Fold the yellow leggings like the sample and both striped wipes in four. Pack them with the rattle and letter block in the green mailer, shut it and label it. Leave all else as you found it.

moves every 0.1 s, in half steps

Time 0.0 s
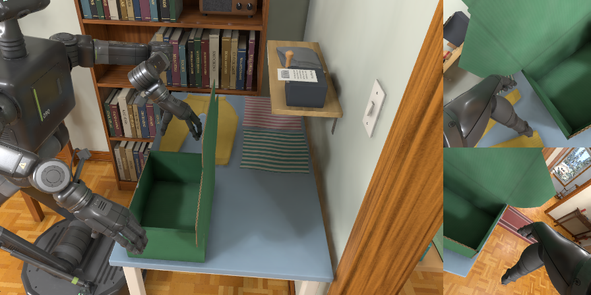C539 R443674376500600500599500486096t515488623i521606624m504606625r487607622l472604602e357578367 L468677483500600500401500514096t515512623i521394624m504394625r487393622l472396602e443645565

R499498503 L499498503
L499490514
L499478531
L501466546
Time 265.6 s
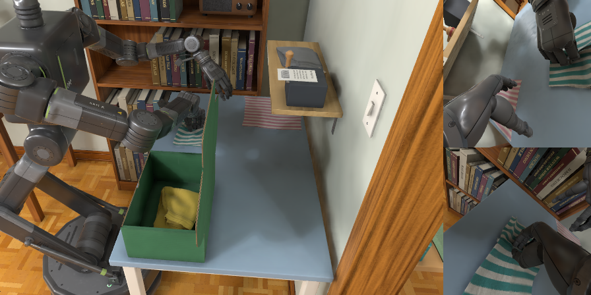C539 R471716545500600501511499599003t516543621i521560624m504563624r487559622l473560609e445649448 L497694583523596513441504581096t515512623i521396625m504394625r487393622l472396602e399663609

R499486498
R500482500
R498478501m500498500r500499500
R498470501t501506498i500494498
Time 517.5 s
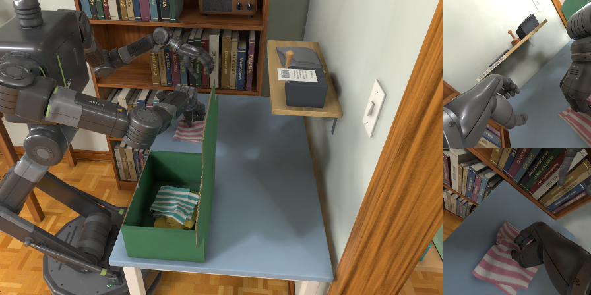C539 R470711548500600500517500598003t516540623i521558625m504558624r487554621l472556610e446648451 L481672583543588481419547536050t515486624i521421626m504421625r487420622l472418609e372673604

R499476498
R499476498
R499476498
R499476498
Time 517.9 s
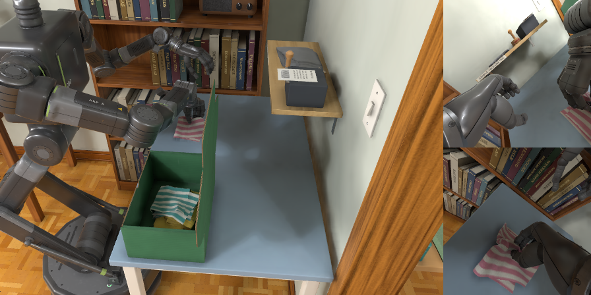C539 R470706548500600500517500598003t516540623i521558625m504558624r487554621l472556610e447646450 L481672583543588481419547536050t515486624i521421626m504421625r487420622l472418609e372673604

R499478498
R499486498
hold
hold
hold
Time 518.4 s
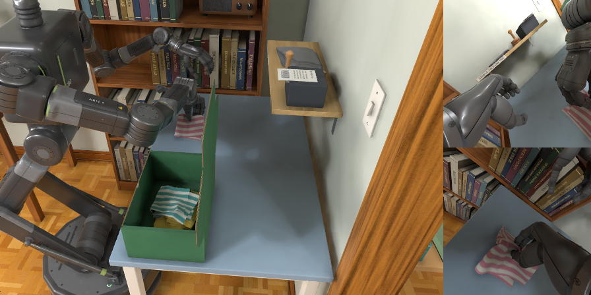C539 R470704548499600500517500598003t516540623i521558625m504558624r487554621l472556610e447645449 L481672583543588481419547536050t515486624i521421626m504421625r487420622l472418609e372673604

R499482498
R499468498
R499458498
R499460498
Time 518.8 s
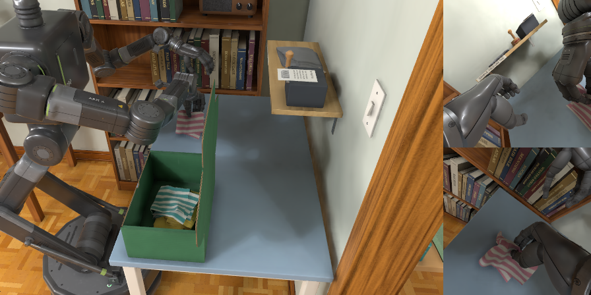C539 R470698548500600500517500598003t516540623i521558625m504558624r487554621l472556610e448643449 L481672583543588481419547536050t515486624i521421626m504421625r487420622l472418609e372673604

R499460498
R499460498e509474500
R499460498
R498458497
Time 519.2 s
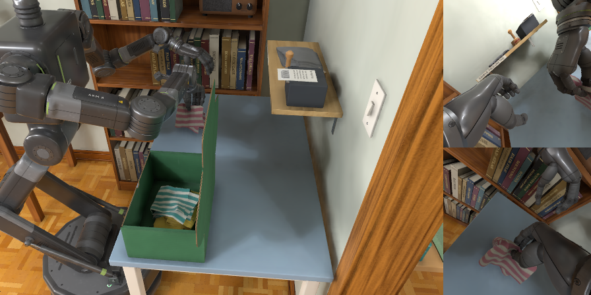C539 R470691548500600500517500598003t516540623i521558625m504558624r487554621l472556610e450638448 L481672583543588481419547536050t515486624i521421626m504421625r487420622l472418609e372673604

R498456492
R498450488
R499448482
R499448482
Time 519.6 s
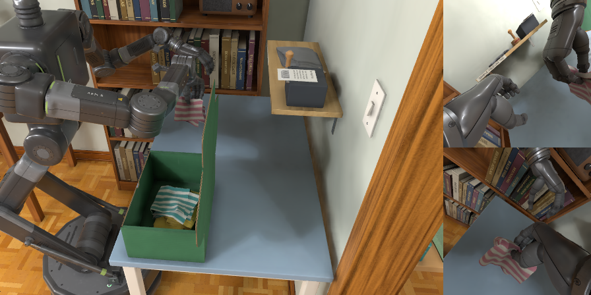C539 R470681546500600500518500598003t516540623i521558625m504558624r487554621l472556610e451634445 L481672583543588481419547536050t515486624i521421626m504421625r487420622l472418609e372673604

R499448482
R497448483
R497446483
R496448481
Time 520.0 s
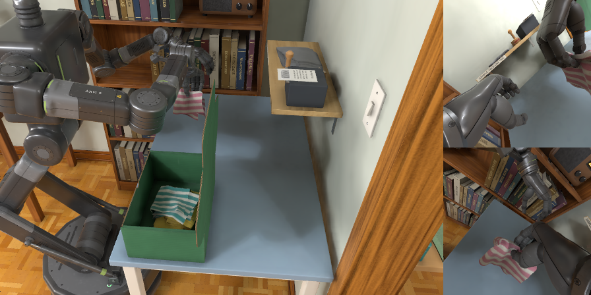C539 R470672543500600500517500598003t516540623i521558625m504558624r487554621l472556610e453630442 L481672583543588481419547536050t515486624i521421626m504421625r487420622l472418609e372673604

R497452467500498500500e507470473
R496456452
R495458443500498500500
R494458441500498500500
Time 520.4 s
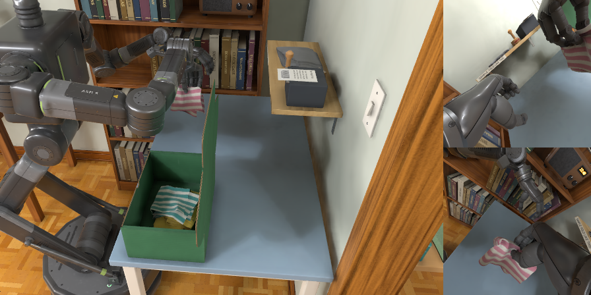C539 R469663534500600500516500599003t516540623i521558625m504558624r487554621l472556610e454625434 L481672583543588481419547536050t515486624i521421626m504421625r487420622l472418609e372673604

R494456441
R494456441500498500500
R492458442
R494460441500498500500
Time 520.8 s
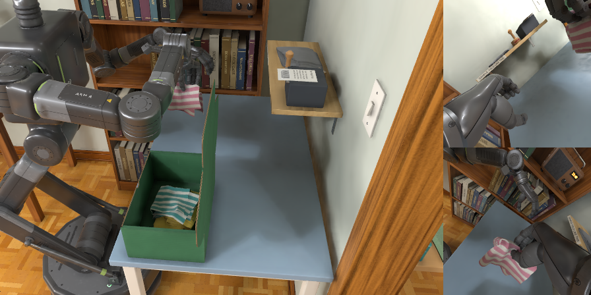C539 R468655522500600500515500599003t516540623i521558625m504558624r487554621l472556610e453622424 L481672583543588481419547536050t515486624i521421626m504421625r487420622l472418609e372673604

R496470440
R498480439500496500500
R495488438
R497488437e484494447
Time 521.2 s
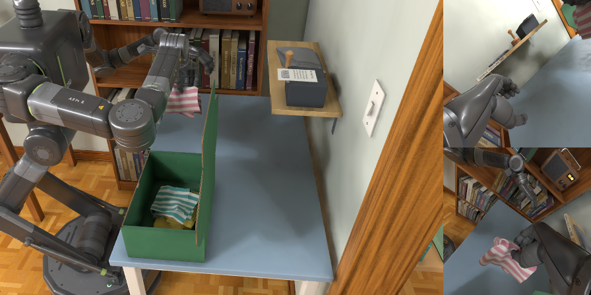C539 R468651511500600500513500599003t516540623i521558625m504558624r487554621l472556610e451621414 L481672583543588481419547536050t515486624i521421626m504421625r487420622l472418609e372673604

R497488437498498501500e482494448
R497488437e480494449
R497488437500498500500e477498448
R497490437500498500500
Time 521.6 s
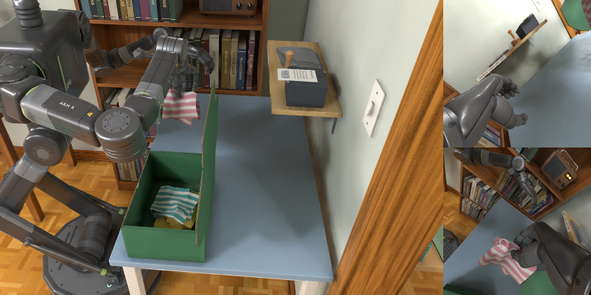C539 R468649499501600500512500599003t516540623i521558625m504558624r487554621l472556610e447620403 L481672583543588481419547536050t515486624i521421626m504421625r487420622l472418609e372673604

R497488437
R497490437499498503500
R496492436501498502500
R496498433500498500500
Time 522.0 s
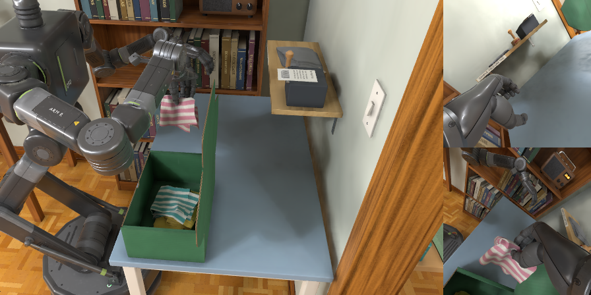C539 R467647486500600500511500599003t516540623i521558625m504558624r487554621l472556610e441620393 L481672583543588481419547536050t515486624i521421626m504421625r487420622l472418609e372673604

R495500431
R497502430500498500500
R496500429
R497500430498498501500e457498453
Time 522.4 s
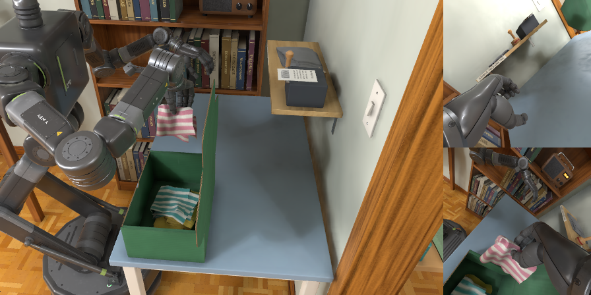C539 R466648473500600501510499599003t516540623i521558625m504558625r487554621l472556610e434621383 L481672583543588481419547536050t515486624i521421626m504421625r487420622l472418609e372673604

R497502430498498501500e456496456
R496500433e459496461
R496502433500498500500e457498460
R496500433500498500500
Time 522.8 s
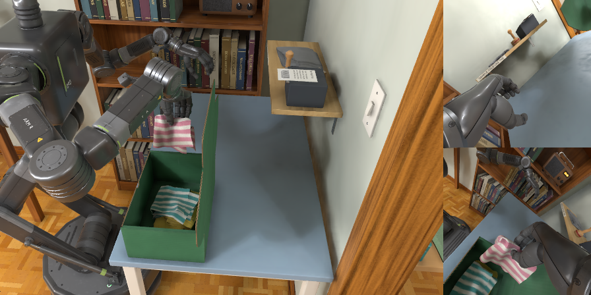C539 R466648459500600500509500600003t516540623i521558625m504558625r487554621l472556610e425621375 L481672582543588481419547536050t515486624i521421626m504421625r487420622l472418609e372673604

R497500430500498500500
R496502433
R498510439
R498518448
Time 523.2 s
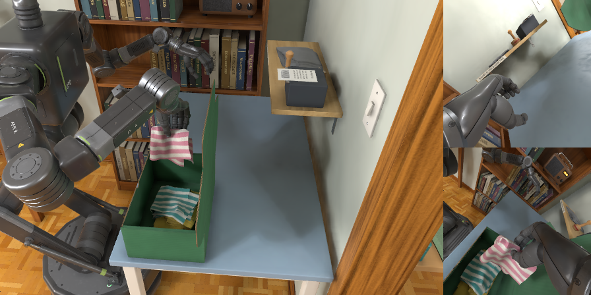C539 R465650447500600500508499600003t516540623i521558625m504558625r487554621l472556610e416621369 L481672582543588481419547536050t515486624i521421626m504421625r487420622l472418609e372673604

R497524454
R498524455
R498524455
R497524454
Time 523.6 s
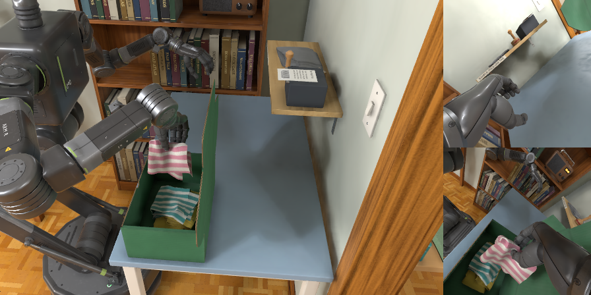C539 R465655438500600500508500600003t516540623i521558625m504558625r487554621l472556610e409622365 L481672582543588481419547536050t515486624i521421626m504421625r487420622l472418609e372673604

R497524454
R498524455
R498524455
R497522458
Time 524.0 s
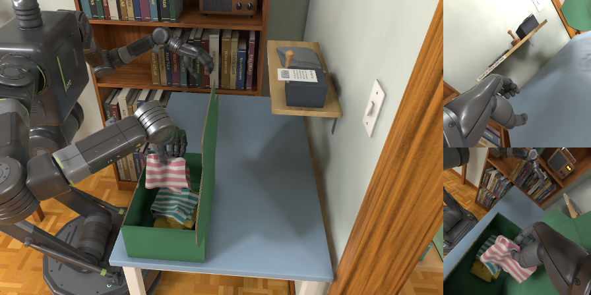C539 R464660429500600500508500600003t516540623i521558625m504558625r487554621l472556610e403622362 L481672582543588481419547536050t515486624i521421626m504421625r487420622l472418609e372673604

R498514471
hold
hold
hold
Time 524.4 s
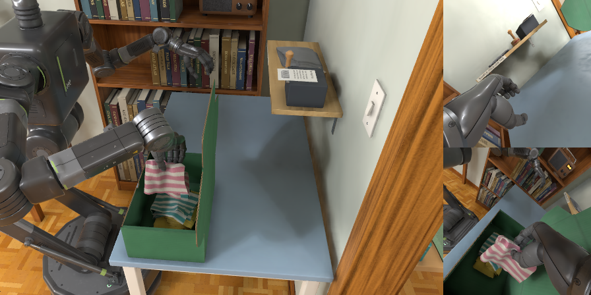C539 R464661426500600500508500600003t516540623i521558625m504558625r487554621l472556610e401622361 L481672582543588481419547536050t515486624i521421626m504421625r487420622l472418609e372673604

hold
hold
R504500502
hold
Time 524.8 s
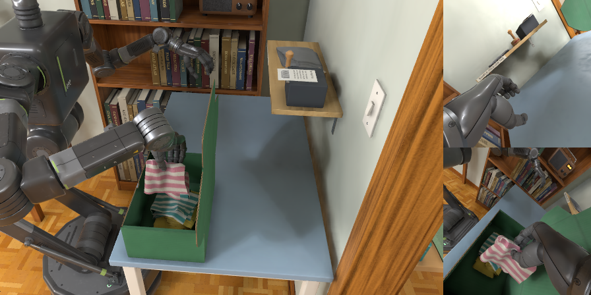C539 R464661426500600500508500600003t516540623i521558625m504558625r487554621l472556610e401622361 L481672582543588481419547536050t515486624i521421626m504421625r487420622l472418609e372673604

hold
hold
hold
hold
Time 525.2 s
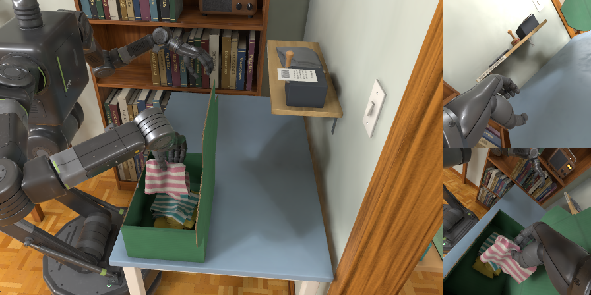C539 R464661426500600500508500600003t516540623i521558625m504558625r487554621l472556610e401622362 L481672582543588481419547536050t515486624i521421626m504421625r487420622l472418609e372673604

hold
hold
hold
hold
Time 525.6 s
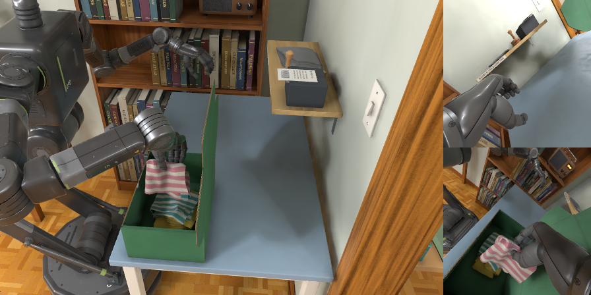C539 R464661426500600500508500600003t516540623i521558625m504558625r487554621l472556610e401622362 L481672582543588481419547536050t515486624i521421626m504421625r487420622l472418609e372673604

hold
hold
hold
hold
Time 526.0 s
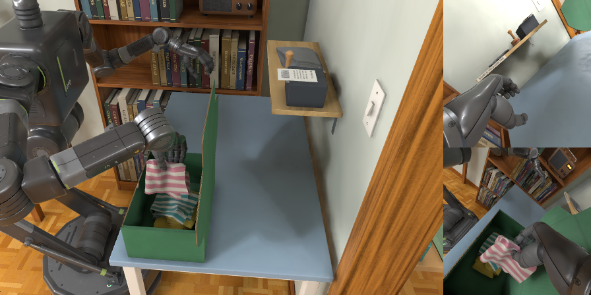C539 R464661426500600500508500600003t516540623i521558625m504558625r487554621l472556610e401622362 L481672582543588481419547536050t515486624i521421626m504421625r487420622l472418609e372673604

hold
R499512494
R498524488
R498534485
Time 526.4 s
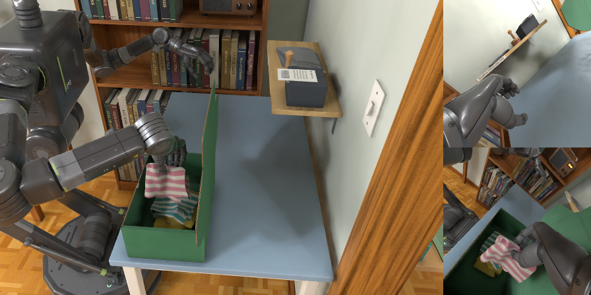C539 R464664425500600500508500600003t516540623i521558625m504558625r487554621l472556610e400622361 L481672582543588481419547536050t515486624i521421626m504421625r487420622l472418609e372673604

R498534485
R498534485
R497532483
R497532483
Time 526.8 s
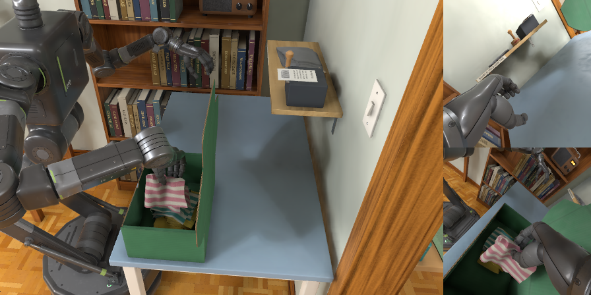C539 R464671422500600500508500600003t516540623i521558625m504558625r487554621l472556610e398623361 L481672582543588481419547536050t515486624i521421626m504421625r487420622l472418609e372673604

R498532488
R499530494e497498499
R499524503
R501520506
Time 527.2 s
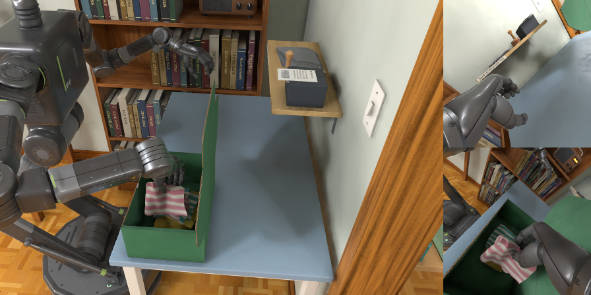C539 R463677421500600500508500600003t516540623i521558625m504558625r487554621l472556610e397623360 L481672582543588481419547536050t515486624i521421626m504421625r487420622l472418609e372673604

R500522509
R501522506
R500522509
R501518513
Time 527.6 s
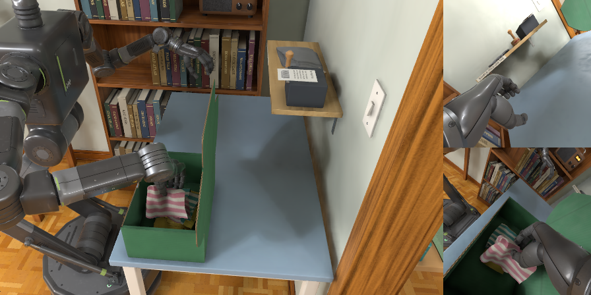C539 R463682422500600500508500600003t516540623i521558625m504558625r487554621l472556610e398625361 L481672582543588481419547536050t515486624i521421626m504421625r487420622l472418609e372673604

R502516520
R503514521
R501514522
R501514522
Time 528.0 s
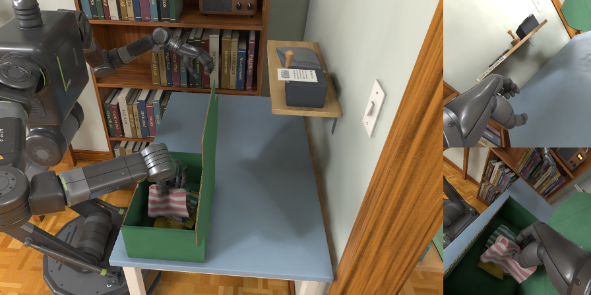C539 R464685427500600500508500600003t516540623i521558625m504558625r487554621l472556610e400627362 L481672582543588481419547536050t515486624i521421626m504421625r487420622l472418609e372673604

R501514522
R501514522
R502514524
R504514523497498499500
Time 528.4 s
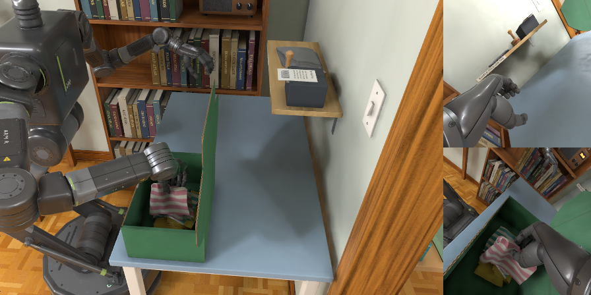C539 R464688431500600500508500600003t516540623i521558625m504558625r487554621l472556610e403629363 L481672582543588481419547536050t515486624i521421626m504421625r487420622l472418609e372673604

R504516523496500500500
R502516524493500500500
R502516524493500500500
R502516524493500500500
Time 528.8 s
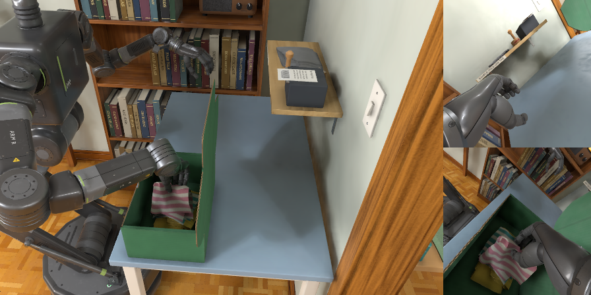C539 R465691436500600496508504600003t516540623i521558625m504558625r487554621l472556610e406631365 L481672582543588481419547536050t515486624i521421626m504421625r487420622l472418609e372673604

R503514521494500501500
R502510515
hold
hold
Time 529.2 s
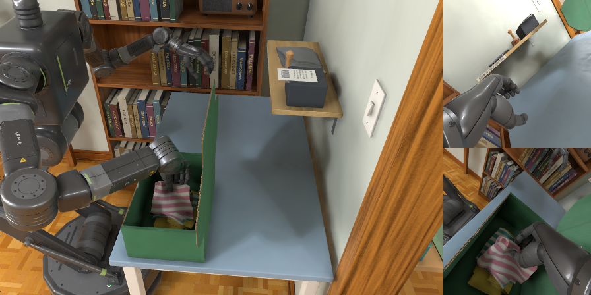C539 R465693438499600493508507599003t516540623i521558625m504558625r487554621l472556610e409633367 L481672582543588481419547536050t515486624i521421626m504421625r487420622l472418609e372673604

hold
hold
hold
hold
R499500498
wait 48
R501504506497500499500
R501510513496500500500
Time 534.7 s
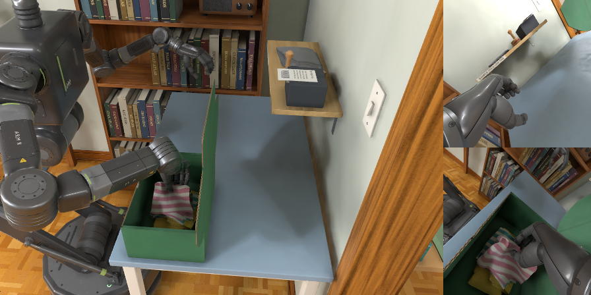C539 R465693438500600493508507599003t516540623i521558625m504558625r487554621l472556610e409633367 L481672582543588481419547536050t515486624i521421626m504421625r487420622l472418609e372673604

R502514520496500500500
R502514520496500500500
R502514520496500500500
R502514520494500501500
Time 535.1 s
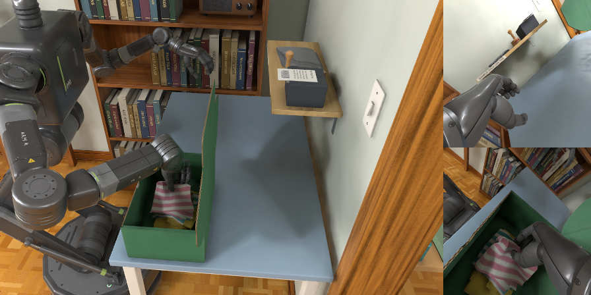C539 R465697442499599489508511599003t516540623i521558625m504558625r487554621l472556610e412635370 L481672582543588481419547536050t515486624i521421626m504421625r487420622l472418609e372673604

R502514520494500501500
R502514520496500500500
R501512518496500500500
R501512518e516502512
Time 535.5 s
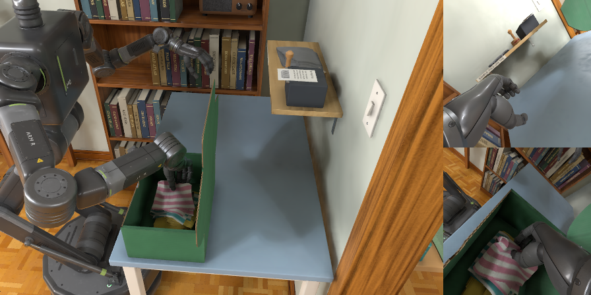C539 R465700446499599486507514599003t516540623i521558625m504558625r487554621l472556610e415637372 L481672582543588481419547536050t515486624i521421626m504421625r487420622l472418609e372673604

R502512520497500499500
R502512520497500499500
R502512520497500499500
R501512518496500500500
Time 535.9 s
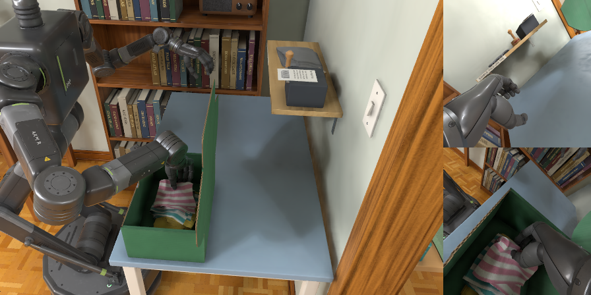C539 R466702450499599484508516598003t516540623i521558625m504558625r487554621l472556610e418638375 L481672583543588481419547536050t515486624i521421626m504421625r487420622l472418609e372673604

R500510516
R502506512
R501504511
R500504509
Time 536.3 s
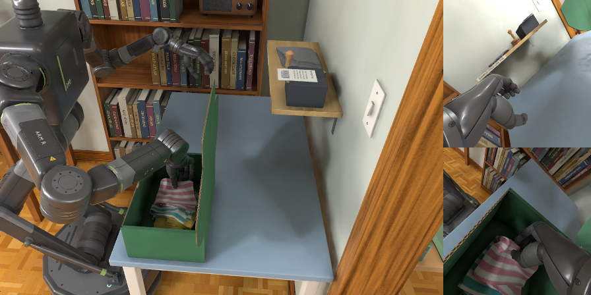C539 R466704452499598483507517598003t516540623i521558625m504558625r487554621l472556610e421639377 L481672582543588481419547536050t515486624i521421626m504421625r487420622l472418609e372673604

hold
hold
R500500500
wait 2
R498488492502500499500
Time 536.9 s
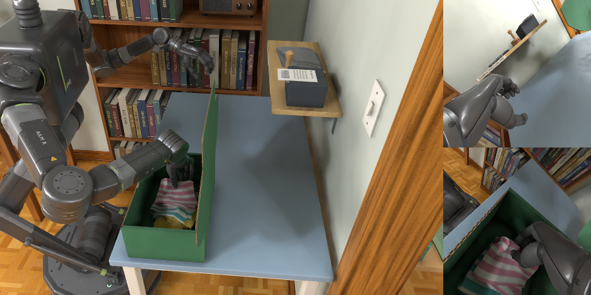C539 R466704453499598483507517598003t516540623i521558625m504558625r487554621l472556610e421640378 L481672583543588481419547536050t515486624i521421626m504421625r487420622l472418609e372673604

R498480485504500500500
R498474480506500499500
R497474483
R496474481504500500500
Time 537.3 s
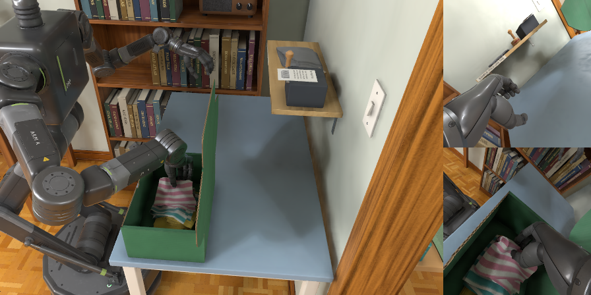C539 R466700450499599486508514599003t516540623i521558625m504558625r487554621l472556610e418638375 L481672582543588481419547536050t515486624i521421626m504421625r487420622l472418609e372673604

R499474482505500501500
R498476480505500501500
R498474480504500500500
R498472476504500500500
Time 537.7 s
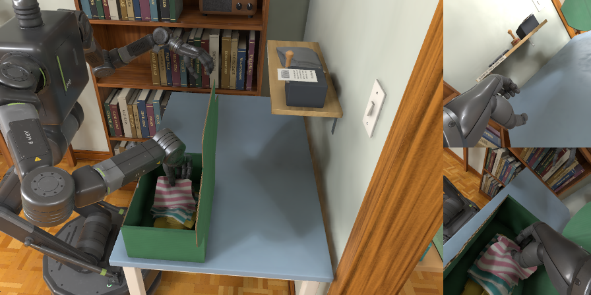C539 R465695446499599489508511599003t516540623i521558625m504558625r487554621l472556610e415635372 L481672582543588481419547536050t515486624i521421626m504421625r487420622l472418609e372673604

R498470471504500500500
R497470470504500500500
R497468470
R498468469503500501500
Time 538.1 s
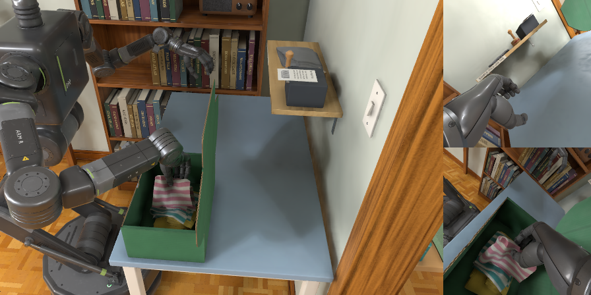C539 R465689440500600492508508599003t516540623i521558625m504558625r487554621l472556610e411632368 L481672582543588481419547536050t515486624i521421626m504421625r487420622l472418609e372673604

R498470469503500501500
R498470469504500500500
R496470468504500500500
R496478468
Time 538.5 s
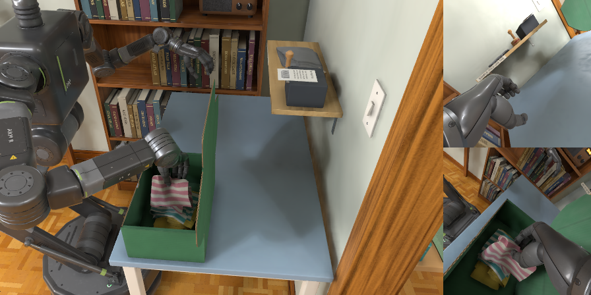C539 R464684435500600495508505600003t516540623i521558625m504558625r487554621l472556610e406629365 L481672582543588481419547536050t515486624i521421626m504421625r487420622l472418609e372673604

R496486465
R498492464
R498492464503500501500
R496494465
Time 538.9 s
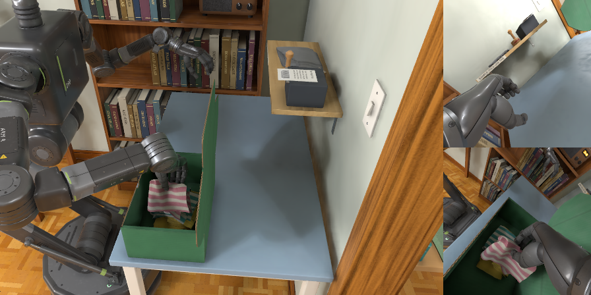C539 R464681427500600496508504600003t516540623i521558625m504558625r487554621l472556610e402627363 L481672582543588481419547536050t515486624i521421626m504421625r487420622l472418609e372673604

R495494464
R496494465
R497494467
R498502480
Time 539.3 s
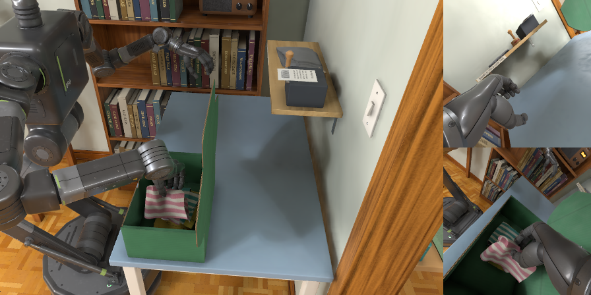C539 R463681420499600496508504600003t516540623i521558625m504558625r487554621l472556610e398625361 L481672582543588481419547536050t515486624i521421626m504421625r487420622l472418609e372673604

R501512495
R503520505
R502522508
R502518515497500499500
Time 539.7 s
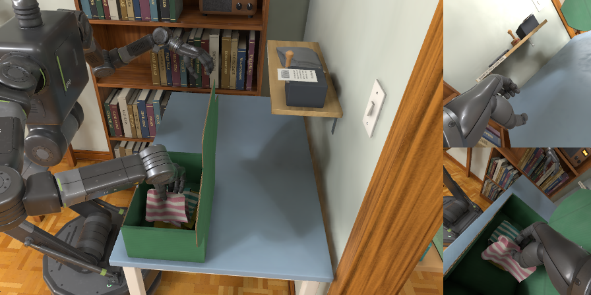C539 R463685421499600496508504600003t516540623i521558625m504558625r487554621l472556610e399626361 L481672582543588481419547536050t515486624i521421626m504421625r487420622l472418609e372673604

R501514522496500500500
R502512529495500499500e520500507
R502512529493500500500e520500507
R502510529493500500500e522508510
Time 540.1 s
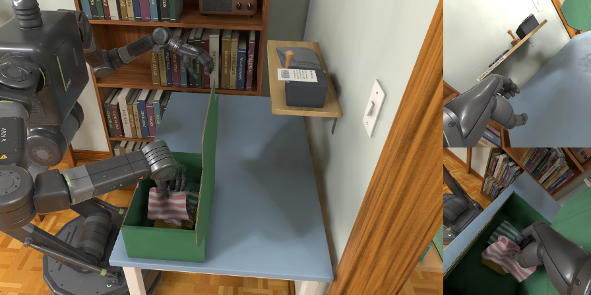C539 R463687425500600493508507599003t516540623i521558625m504558625r487554621l472556610e402627363 L481672582543588481419547536050t515486624i521421626m504421625r487420622l472418609e372673604

R502512529494500501500e523512512
R504514528494500501500
R503514526491500500500
R503516526490500499500
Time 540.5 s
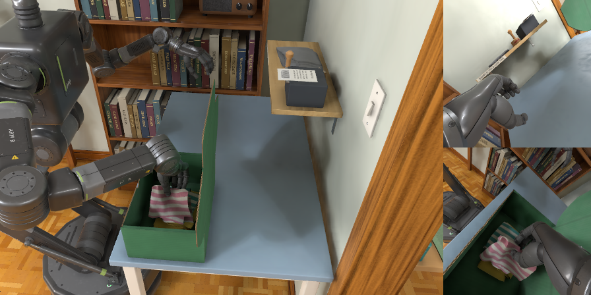C539 R464690431499599487508513599003t516540623i521558625m504558625r487554621l472556610e406629365 L481672582543588481419547536050t515486624i521421626m504421625r487420622l472418609e372673604

R501516527488500500500
R502516524489500501500
R501514522491500500500
R502510515
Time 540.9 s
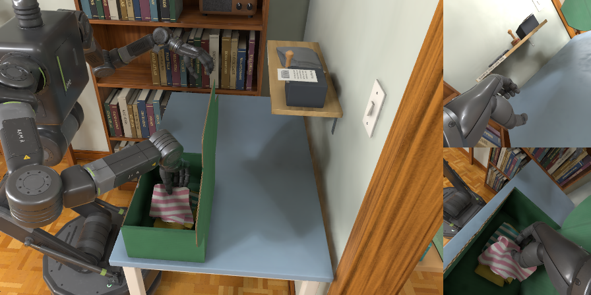C539 R464693436499598480507520598003t516540623i521558625m504558625r487554621l472556610e411631368 L481672582543588481419547536050t515486624i521421626m504421625r487420622l472418609e372673604

hold
hold
hold
R500504504496500500500
R501510511492500502500
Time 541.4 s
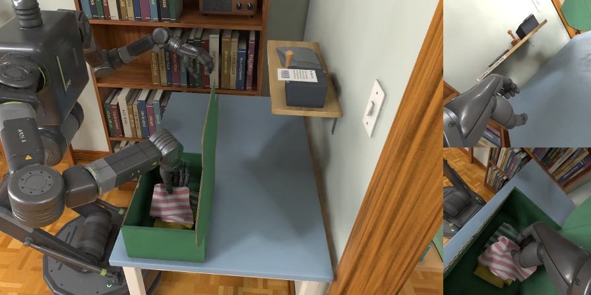C539 R465694436499598479508521597003t516540623i521558625m504558625r487554621l472556610e412632369 L481672582543588481419547536050t515486624i521421626m504421625r487420622l472418609e372673604

R501512518492500502500
R503512517491500500500
R501512518491500500500
R502512515491500500500
